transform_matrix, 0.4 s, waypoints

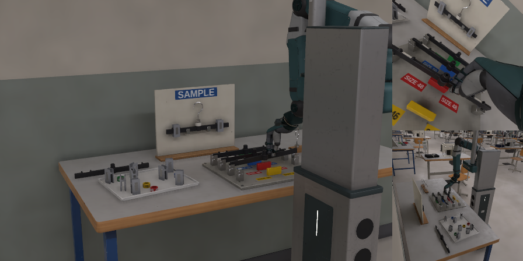R -40 444 74, -14 3 -99, 0 100 3, 3, tips 14 37 125, 21 55 125, 4 55 126. Base. Camera -1023 -1085 593, 39 89 -23, 92 -40 -1
matrix: -0.990 0.003 -0.139 -0.040 -0.002 0.999 0.033 0.444 0.139 0.033 -0.990 0.074; gripper: 0.003; thumb: 0.014 0.037 0.125; index: 0.021 0.055 0.125; middle: 0.004 0.055 0.126
base: 0.000 0.000 0.000

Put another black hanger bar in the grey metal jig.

matrix: -0.990 -0.006 -0.140 -0.042 -0.011 0.999 0.033 0.445 0.139 0.034 -0.990 0.060; gripper: 0.000; thumb: 0.016 0.055 0.119; index: 0.020 0.043 0.120; middle: 0.004 0.049 0.123
